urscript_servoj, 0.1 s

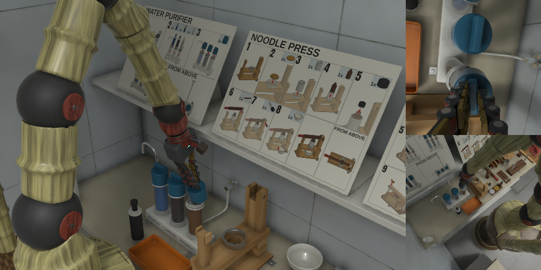R joints -22 15 11 127 -23 12 -62, 504 172 257, 29 3 -96, 92 28 28, 11. Torso joints 341. Camera -119 -680 992, 54 69 -48, 79 -61 -1
servoj([-0.3924, 0.2619, 0.1862, 2.2101, -0.4053, 0.2138, -1.0780])
rq_move(233)
set_torso([0.341])

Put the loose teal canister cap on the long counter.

servoj([-0.3927, 0.2592, 0.1848, 2.2118, -0.4019, 0.2159, -1.0793])
rq_move(255)
